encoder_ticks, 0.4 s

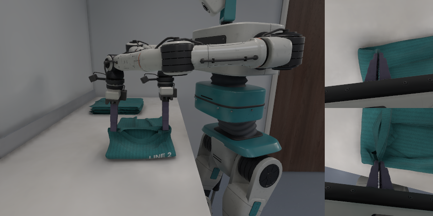R joints 91 29 -101 132 -99 77 121, 289 -58 104, 3 9 -100, -30 -95 -10, 4. L joints 87 -8 -94 62 87 -79 -127, 489 -120 104, 7 -9 -99, -30 -95 7, 4. Torso joints 381. Base. Camera 593 684 399, -35 -90 -26, -93 36 1
3085,2381,900,3551,921,2921,3426,4,3033,1957,981,2759,3033,1145,608,4,381,0,0,2048

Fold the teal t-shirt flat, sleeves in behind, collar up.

3082,2367,903,3540,920,2918,3410,3,3033,1985,982,2786,3029,1145,628,1,380,0,0,2027
